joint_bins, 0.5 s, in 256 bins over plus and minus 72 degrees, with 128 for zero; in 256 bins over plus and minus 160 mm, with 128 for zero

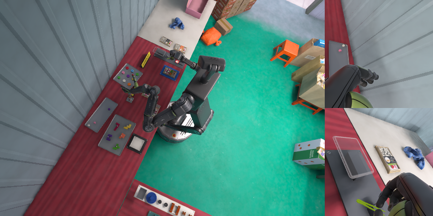R joints 5 22 -12 121 -12 -101 56, 417 -306 53, 0 -4 -100, 70 -72 3, 0, tips 17 36 106, 19 53 108, 6 45 64, -10 42 57, -22 41 52. L joints 39 52 -5 139 29 -104 149, 478 325 425, 93 -33 -17, -23 -88 42, 96, tips 15 12 123, 21 -106 124, 4 -106 125, -13 -107 122, -28 -104 102. Torso joints 457. Base. Camera 52 843 1761, 7 -35 -93, -82 -55 14

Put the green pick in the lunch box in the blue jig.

113 144 111 151 139 143 99 1 128 128 128 128 128 128 128 128 128 128 128 128 128 128 128 128 128 128 128 128 128 128 255 128 128 128 128 128 128 128 128 128 128 128 128 128 128 128 128 128 128 128
